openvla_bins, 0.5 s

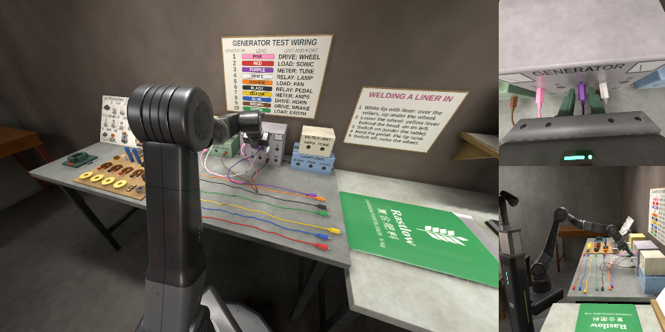R 49 -93 815, 19 31 93, 95 17 -25, 26. Base. Head -42 34. Camera 500, 0 -82 -57

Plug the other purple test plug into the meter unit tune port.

125 123 113 128 128 128 59 128 128 128 128 128
